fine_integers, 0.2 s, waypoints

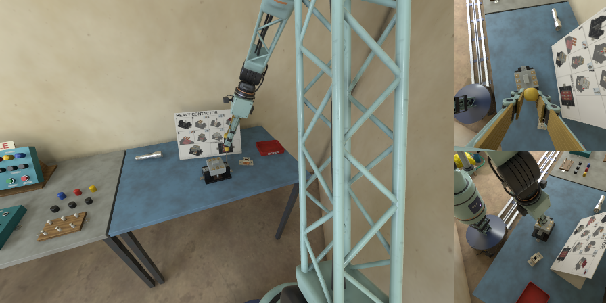R 742 -75 238, 9 26 -96, 93 -37 -2, 32. Base. Head -20 38. Camera 61 181 725, 74 -27 -61, -34 -94 0
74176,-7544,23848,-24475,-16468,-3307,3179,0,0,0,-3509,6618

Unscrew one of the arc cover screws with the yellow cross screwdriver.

74749,-7434,23648,-20645,-20854,-2949,0,1,2,-2,-3516,6619
